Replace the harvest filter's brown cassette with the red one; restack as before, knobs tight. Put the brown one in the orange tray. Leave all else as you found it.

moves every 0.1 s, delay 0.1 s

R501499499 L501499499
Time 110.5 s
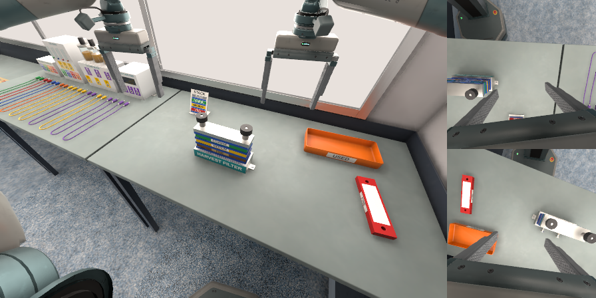C545 R547568368500600500403500524128e608514310 L433569388500600500403500524128e377515325 E514544

B500503500
B501512500
B503523500
B505535500
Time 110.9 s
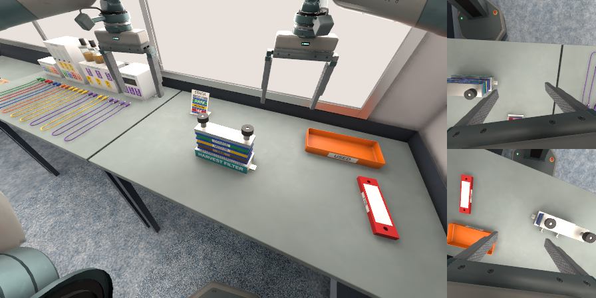C545 R547568368500600500403500524128e608514310 L433569388499600500403499524128e377515325 E514544

L496501500 B506545500
B506554500
B507559500
B507563499
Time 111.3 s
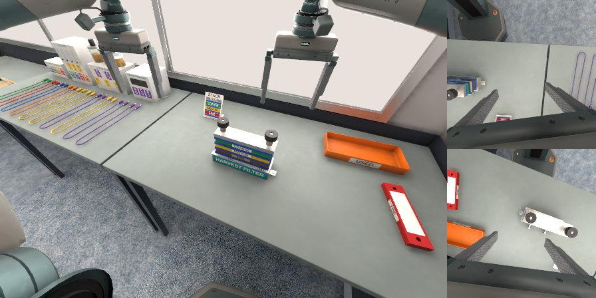C545 R547568368500600500403500524128e611514309 L433569388499600500403500524128e380515324 E514544

R500499498 B508565499
B508565500
B507562500
B506557500
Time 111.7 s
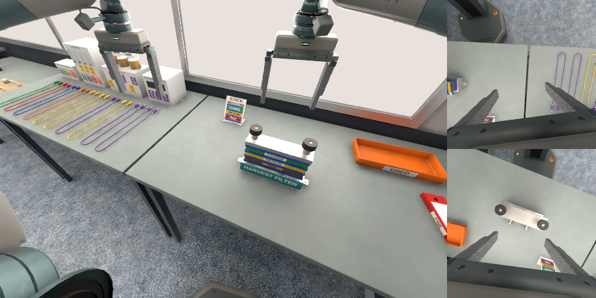C545 R547568368500600500403500524128e611514309 L433570388500600500403500524128e381515324 E514544

B506550500
B505541500
B504531500
B502521500
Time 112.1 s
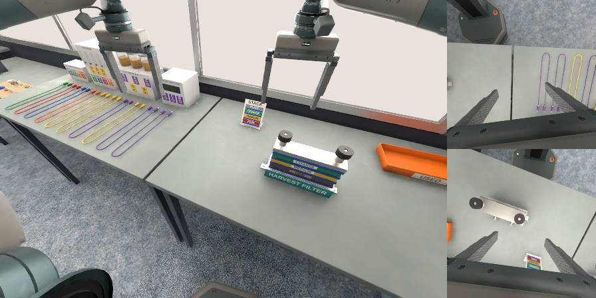C545 R548568368500600500403500524128e611514309 L434570388500600500403500524128e380515324 E514544

hold
hold
hold
hold
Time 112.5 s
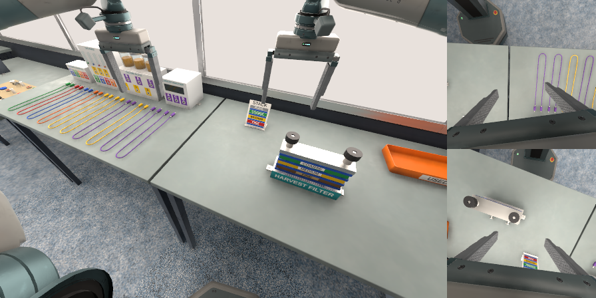C545 R547568368500600500403500524128e608514310 L434569388500600500403500524128e377515325 E514544

hold
hold
hold
hold
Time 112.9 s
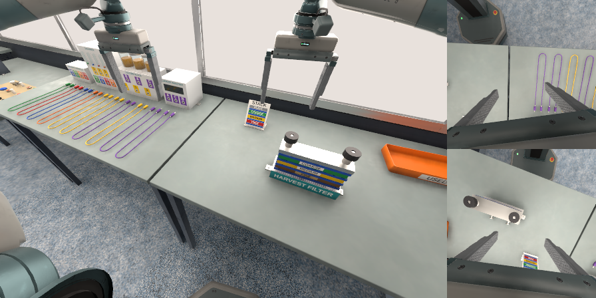C545 R547568368500600500403500524128e608514310 L433570388500600500403500524128e377515325 E514544

hold
E493500
L500499499 E471499
E439498
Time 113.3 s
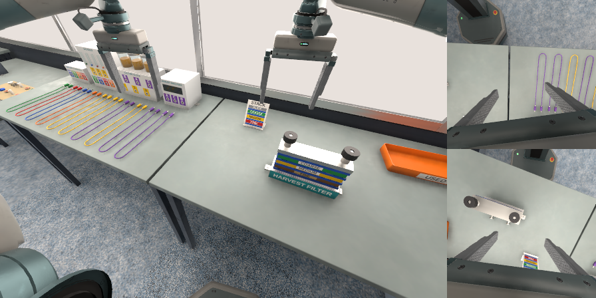C545 R542568369500600500402500520128e605514314 L428569386500600500402500521128e374515321 E512544

E407497
E387496
E384496
E400496
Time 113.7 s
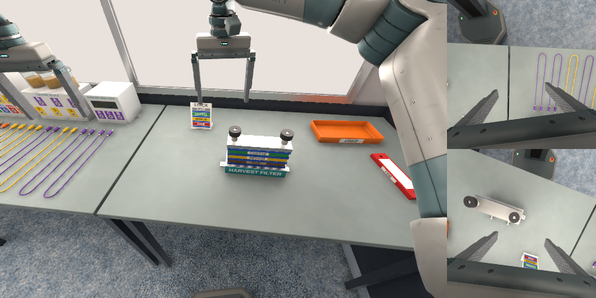C544 R491568375500600500401500484128e570515345 L378570350500600500401500484128e351515270 E491544

E432498
hold
hold
hold
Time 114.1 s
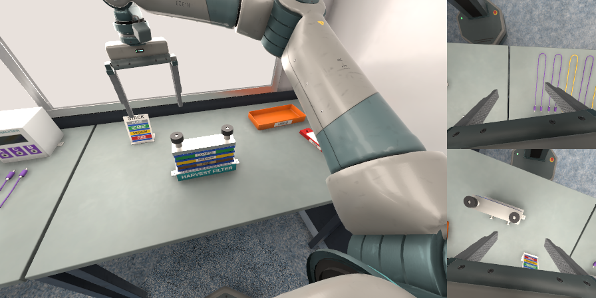C543 R451568366500600500410500456128e535515360 L350570309500600500410500457128e347516225 E474543

hold
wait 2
R512501501500524500496 L511500504500520500497
R525503503500548500487 L523501509500540500491
R546506506500567500500e544492503 L541503517500556500500e504500523
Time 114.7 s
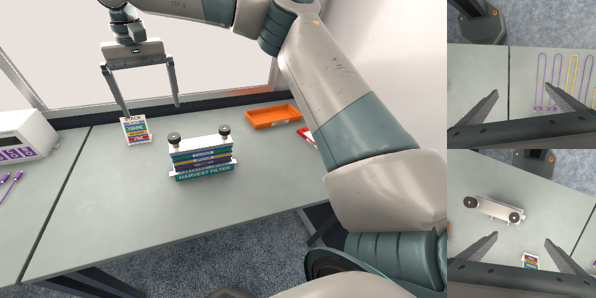C543 R450568366500600500408500460126e534515361 L350570308500600500409500459125e347516224 E474543

R563508509500574500491e560491502 L556504524500562500494e507497532
R574509510500576500500e571492500 L567504528500564500500e511496539
R579510511500577500491e575495496 L572505530501564500493e513497545
R580511511500577500500e576498493 L573506531501564500500e515499548
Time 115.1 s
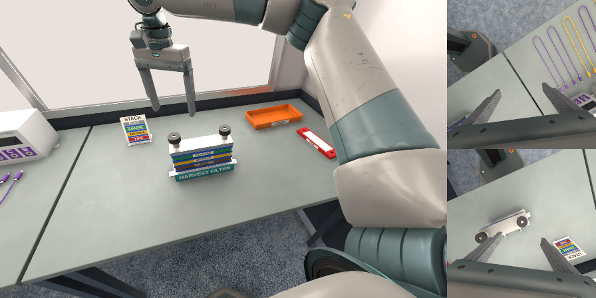C544 R470571369500600500411500546097e558511361 L367572316500600499405500532106e350515236 E474543

R580511510500577500490e575500489 L573506531501564500494e518500551
R580511510500577500500e574502485 L573506531500564500500e521501554
R581511510499577500491e572505482 L573506531500564500493e525502556
R581511511499577500500e570508479 L573506531500564499500e528504557
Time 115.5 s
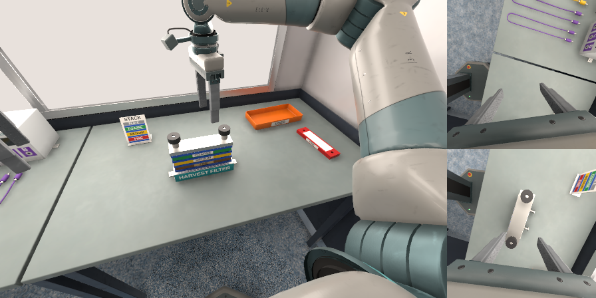C544 R492575372500600500467500594087e577511358 L388574325499600500443499582100e354514248 E474543

R581511511500577500491e568511477 L573506531500564499494e531506557
R578511510500577500500e563514475 L573507531500564499500e534508557
R574510509500577499497e557515475 L573507531501564499493e538509557
R560508507500577499500e544512478 L572507531501564499500e541511556
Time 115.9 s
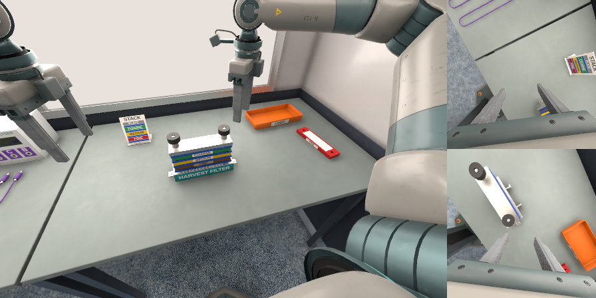C544 R521579377499600500560500580066e605515348 L414576337499600499521501598080e366516271 E474543

R544505505500577499500e530507483 L572506531501564499494e545512555
R525502502500577499500e515500489 L571506531501564499500e548513553
R511500500500577499500e505494494 L571507530501564499494e552515551
R503499499500577500500e499491496 L569507529501564499500e554515548
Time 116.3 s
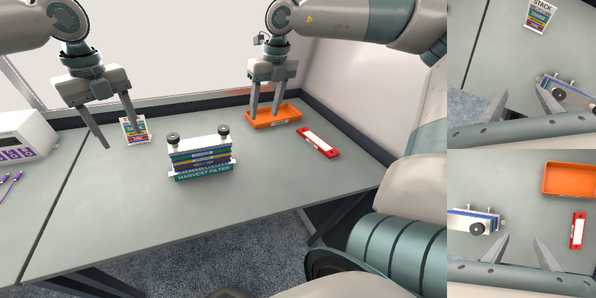C544 R535581379499600500600501506066e613516343 L437578348500600500580500560068e381519288 E474543

R501499499500577500500 L566506528501564499500e555517544
R500499499500577500500 L554504522501565500500e547515534
R500498499500573500500 L540503516501561500500e536514525
R499498498500553499500 L523501508501544499500e521511515
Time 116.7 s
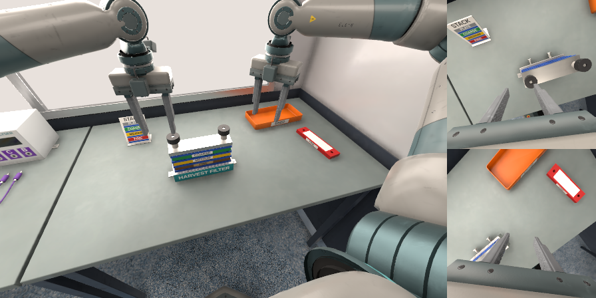C544 R536581379499600500569500428066e612513341 L457580357500600499600500491068e397524300 E474543

L510500503501525499497e510505507
L502499500501510499497e503503503
R499499499500504500500 L500499499
R500499499
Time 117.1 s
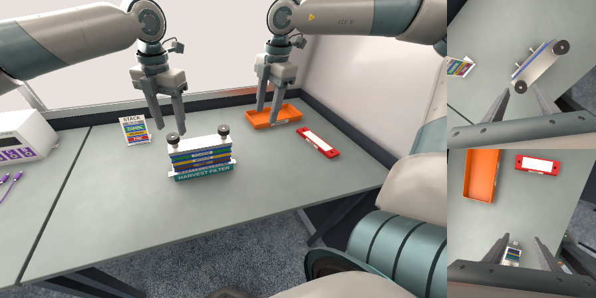C544 R536581379500600500540500408066e612511341 L462581359500600500592500462065e399525302 E474543

hold
hold
hold
hold
hold
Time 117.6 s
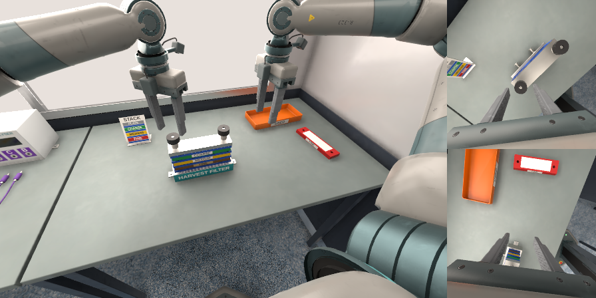C544 R536581379500600500539500408066e612512341 L462581359501600500592500462065e399525302 E474543

R499498498 L499499498
R499498497 L499498497
hold
hold
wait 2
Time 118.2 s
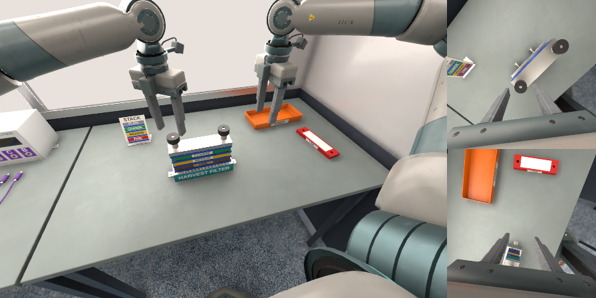C544 R535581378500600500539500408066e612511341 L462581358501600500592500462065e398525301 E474543

L499510499500500500494
L498520499500500500488
L498528499
L498528499
L499520499
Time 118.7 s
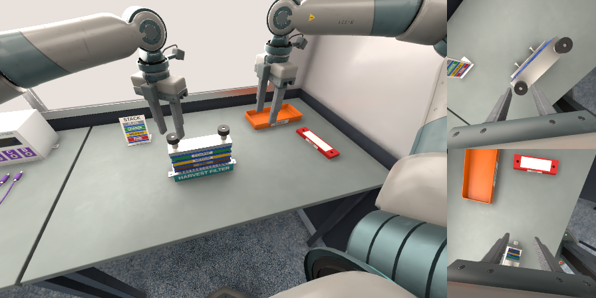C544 R535581378500600500539500408066e612511341 L461586358500600500592499462053e398528302 E474543

L499512499500496500476
L499504499500476500500e501499500
L499502499500453500500e502492499
L499502499500436500500
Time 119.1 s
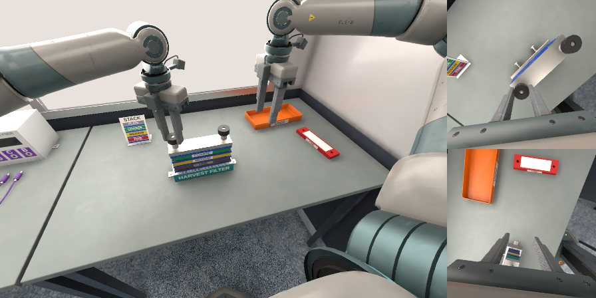C544 R535581379500600500539500408066e612511341 L461591359501600500595499468038e397531302 E474543

L499502499500428500500
L499501499499425500500e504489499
L499501499499424500500
L499501499499423500500e505486498
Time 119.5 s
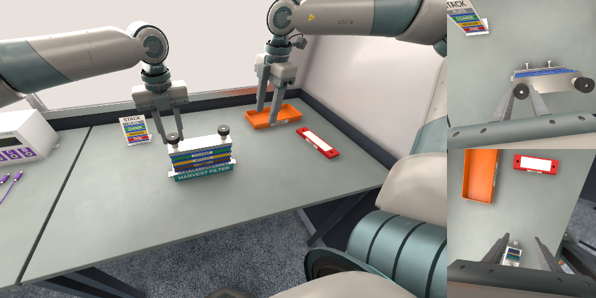C544 R535581379500600500539500408066e612511341 L461591359500600501587499550038e397526301 E474543

L499501499499423500500
L499501499499423500500e506486498
L499501499499423500500
L499501499499423500500e507485498
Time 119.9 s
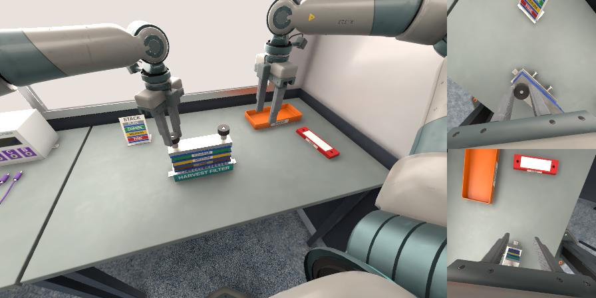C544 R535581379500600500539500408066e612511341 L461590359500600501530499595038e398522300 E474543

L499501499499422500500
L499501499499421500500e509483498
L499501499499420500500
L499501498499419500500e511481497
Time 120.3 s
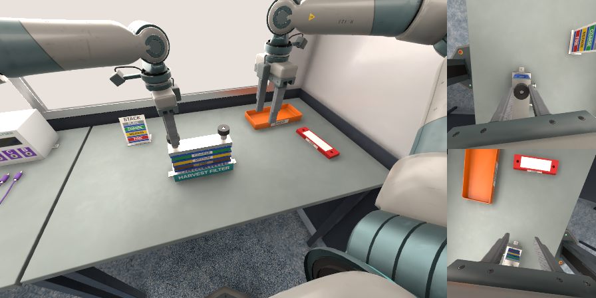C544 R535581379500600500539500408066e612511341 L461590359500600501447499585038e400517299 E474543

L499501498499419500500
L499501498499420500500e513480496
L499501498499420500500
L500501498499420499500e514480496
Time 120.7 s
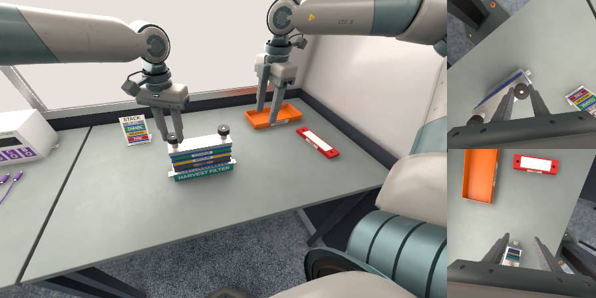C544 R535581379500600500539500408066e612511341 L461590359499600500400499501038e404508297 E474543

L500501498499419499500
L500501498499419499500e517478495
L500501499499420499500
L500501499499420500500e522477494
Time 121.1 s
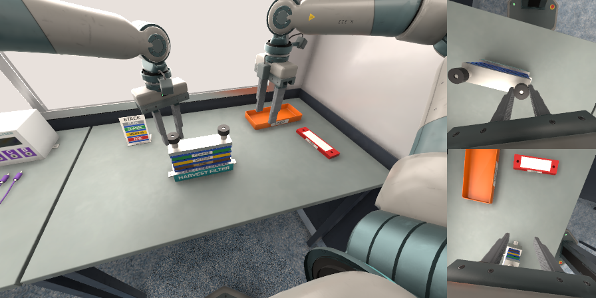C544 R535581379500600500539500408066e612511341 L461590359500600500429500430038e407503295 E474543

L500501499500420500500
L500500499500433500500
L500501499500457500500
L500501499500479500500
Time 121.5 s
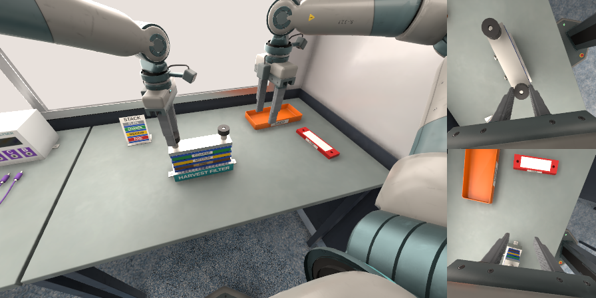C544 R535581379500600500539500408066e612511341 L461590359501600500507500400038e413495293 E474543

hold
hold
hold
L500499499
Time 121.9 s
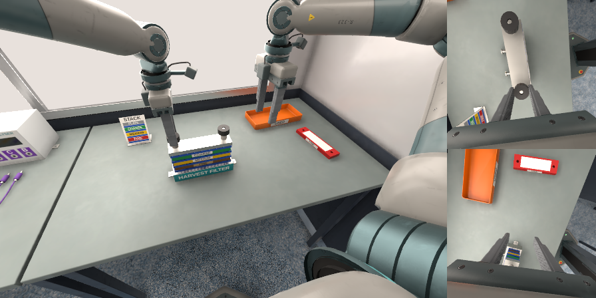C544 R535581379500600500539500408066e612511341 L461590359500600500525500403038e415493293 E474543

hold
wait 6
L500499499500504500515
L500500499500524500500
L499501499500548500500e486519508
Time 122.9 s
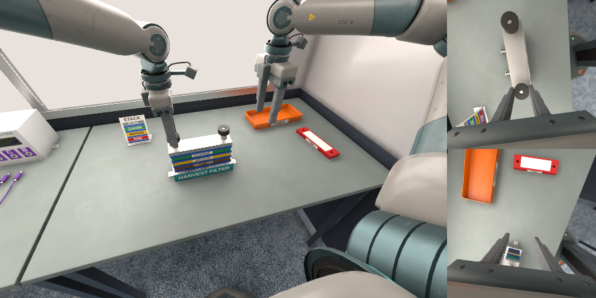C544 R535581379500600500539500408066e612511341 L461590359500600500524500403038e415493292 E474543

L499501499500567500500
L499501499500576500500e482527510
L499501498500579500500
L499499498500579500500e484527509
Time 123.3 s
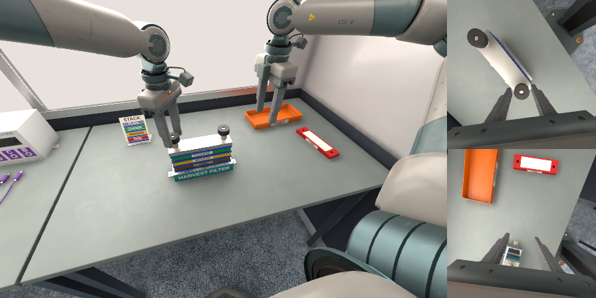C544 R535581379500600500539500408066e612511341 L461591359500600500464500407053e409499294 E474543

L499499498501579500500
L500499499501579500500e488525508
L499500499500579500500
L499499499500579500500e492523508
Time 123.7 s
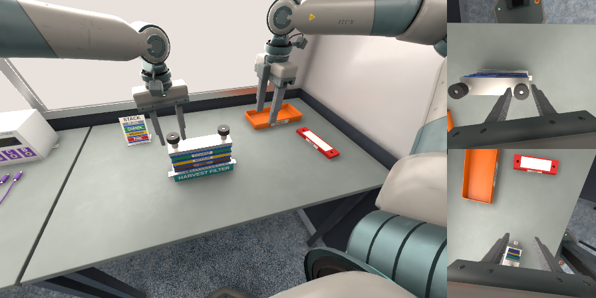C544 R535581378500600500539500408066e612511341 L461591359500600500405500470053e404508297 E474543

L499499499500579500500
L500499498501579500500e493520506
L500500498501578500500
L500500498501578500500e495519505
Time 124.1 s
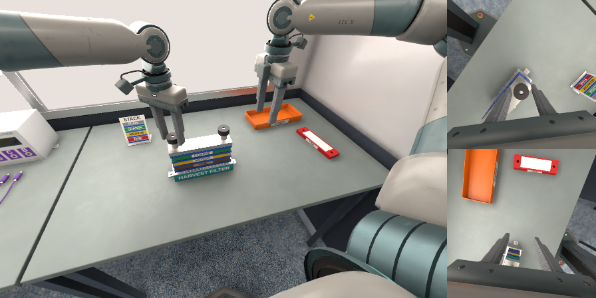C544 R535581378500600500539500408066e612511341 L461591359500600500423500564053e400516299 E474543

L499500499500577500500
L499499499500577500500e497518505
L499499499500576500500
L500499499501576500500e497516504
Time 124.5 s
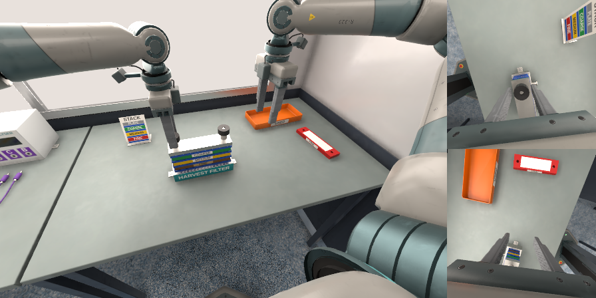C544 R535581378500600500539500408066e612511341 L461591359500600500488500599053e399521300 E474543

L500500498501575500500
L500499499501575500500e499514504
L499500498500575500500
L499499499500575500500e500514504
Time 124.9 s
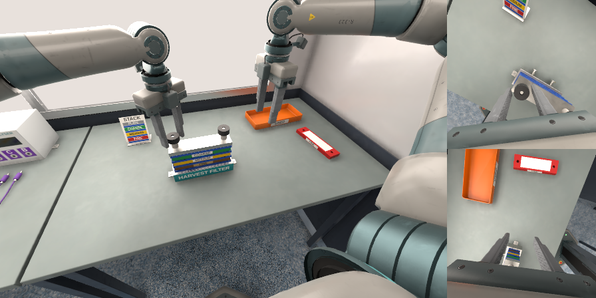C544 R535581378500600500539500408066e612511341 L461591359500600500567500575053e398526301 E474543

L500499499500575500500
L500499499501575500500e500514504
L500499499501564500500
L500500498500543500500
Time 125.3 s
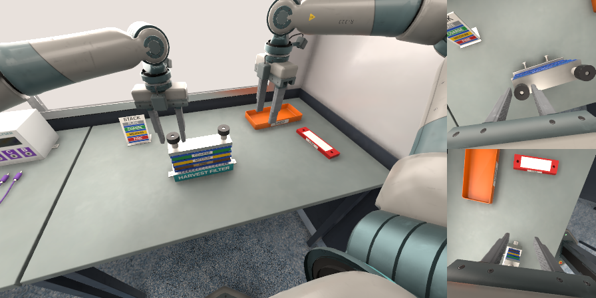C544 R535581378500600500539500408066e612511341 L461591359500600500600500500053e397530302 E474543

L499499498500510500476e501502501
L499499498500474500500
L499498499500447500500e502489498
L499498499500432500500
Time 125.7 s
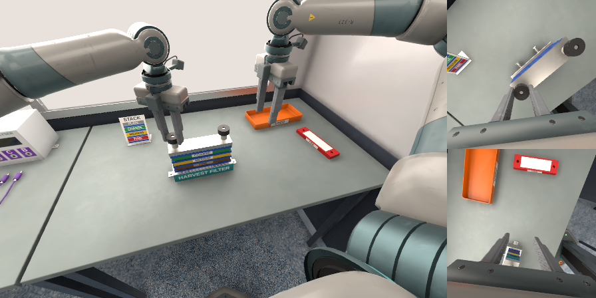C544 R535581378500600500539500408066e612511341 L461591359500600500597500475039e397531302 E474543

L499498499500426500500
L499498499500424500500e503488498
L499498499500424500500
L499498499500424500500e505485498
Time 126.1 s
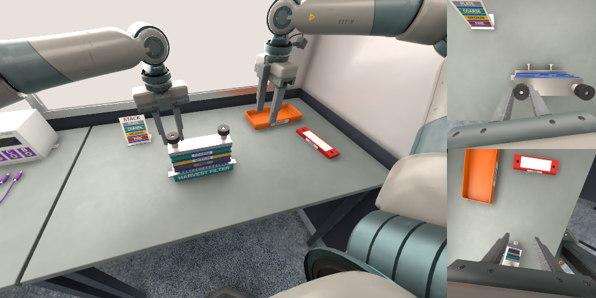C544 R535581378500600500539500408066e612511341 L461591359500600500586500550039e397527301 E474543

L499498499500424500500
L499498499500424500500e506485498
L499498499499424500500
L499498499499424500500e507484497
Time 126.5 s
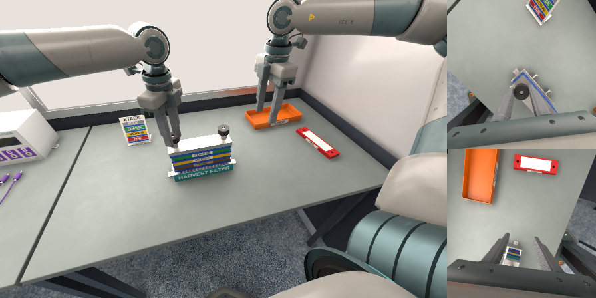C544 R535581379500600500539500408066e612511341 L461591359500600501519499598039e398523300 E474543

L499498499499424500500
L499498499499423500500e508482497
L499498499499422500500
L499498498499421500500e509481496
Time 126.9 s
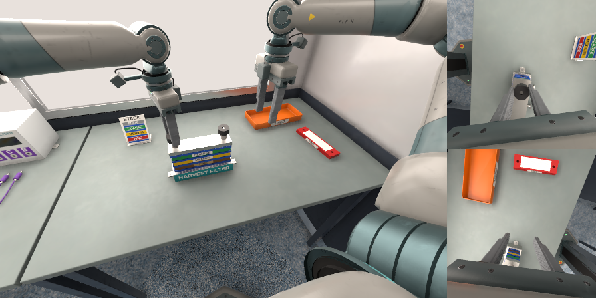C544 R535581379500600500539500408066e612511341 L461591359499600500430499572039e401515299 E474543

L499498498500421500500
L499498498500420499500e511479495
L499498498500420499500
L499498499500420499500e514479495
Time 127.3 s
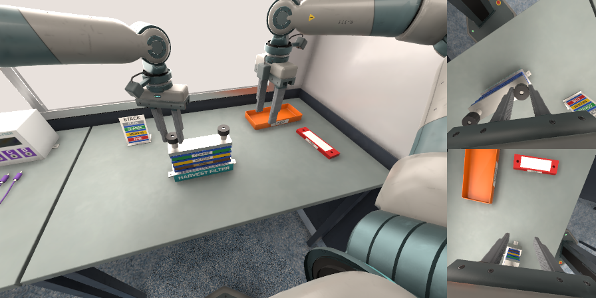C544 R535581378500600500539500408066e612511341 L461591359499600500400499491039e404508297 E474543

L499498499500420499500
L500498499500420499500e517478495
L500498499500421500500
L500498499500421500500e521476494
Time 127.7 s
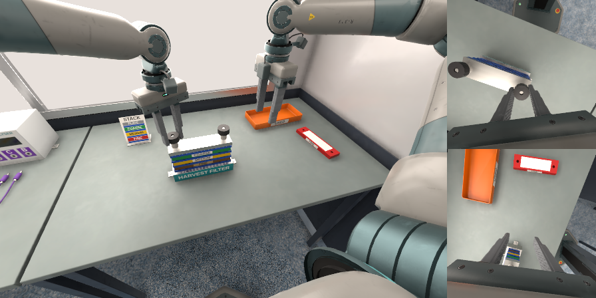C544 R535581378500600500539500408066e612511341 L461591359500600500436500423039e407503295 E474543

L499498499500423500500
L499498499500443500500
L499498499500467500500
hold
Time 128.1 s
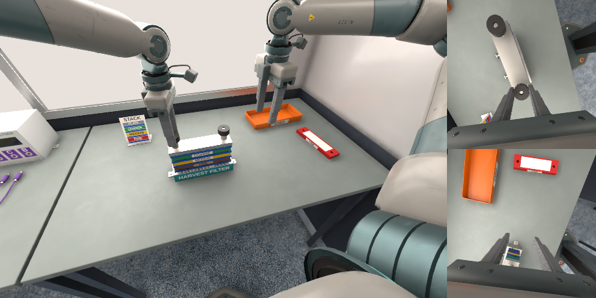C544 R535581379500600500539500408066e612511341 L461591359500600500513500401039e413496293 E474543

hold
hold
hold
L499498499500524500514e495509504
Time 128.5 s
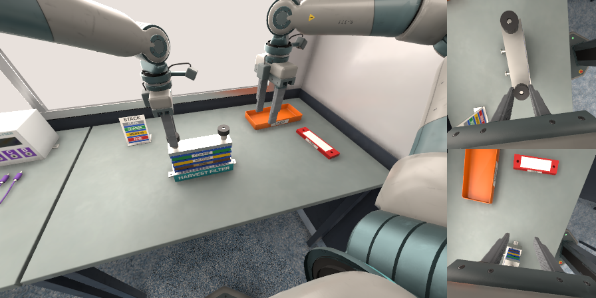C544 R535581379500600500539500408066e612511341 L461591359500600500525500403039e414495293 E474543

L499498499500549500500
L500499498500569500500e483524509
L499499498500576500500
L499499498500578500500e484526509
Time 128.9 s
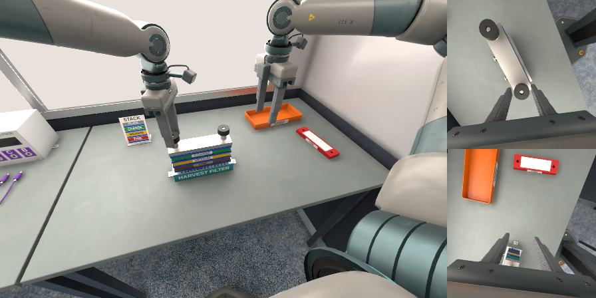C544 R535581379500600500539500408066e612511341 L461590359500600500474500404053e409500295 E474543

L499499498500578500500
L500499498500579500500e488524508
L500500498500579500500
L499500499500579500500e490523507
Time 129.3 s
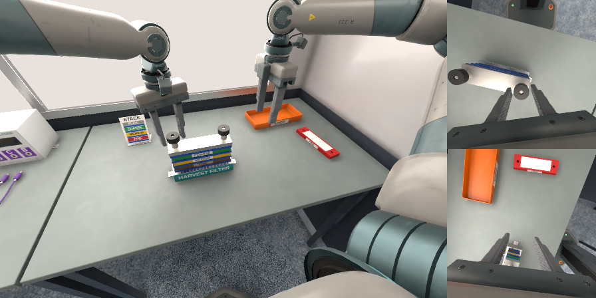C544 R535581378500600500539500408066e612511341 L461590359500600500409500459053e404508297 E474543

L499500499500579500500
L499499499501579500500e492522507
L500499499501579500500
L500499498501579500500e494520506
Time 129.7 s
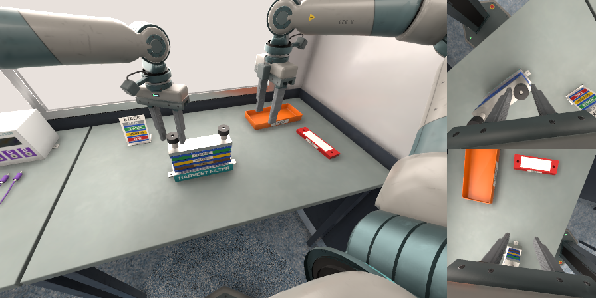C544 R535581378500600500539500408066e612511341 L461591359500600500411500545053e401515299 E474543

L500499499500578500500
L499499499500577500500e497518505
L499500499500576500500
L499500498500576500500e497517504
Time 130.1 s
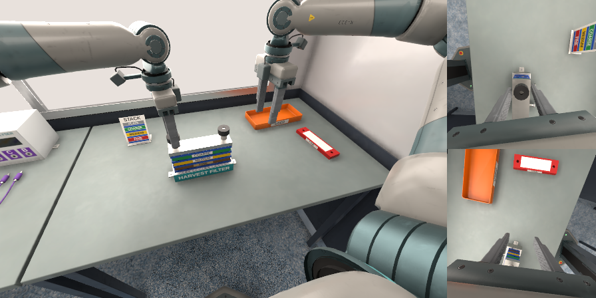C544 R535581378500600500539500408066e612512341 L461591359500600500467500594053e399520300 E474543

L500499498501576500500
L500499498501575500500e498515504
L500499499501575500500
L500499499500575500500e500513504
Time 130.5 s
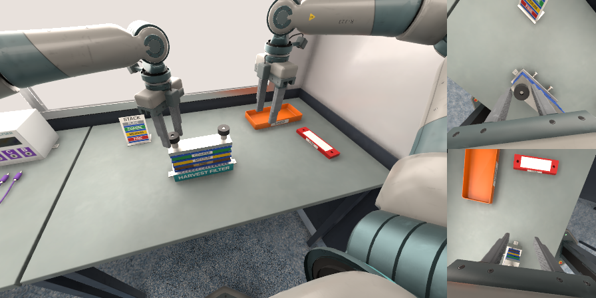C544 R535581378500600500539500408066e612511341 L461590358500600500558500581053e398526301 E474543

L500499499500575500500
L500499499500575500500
L500500498500575500500e500515504
L499499499500564500500
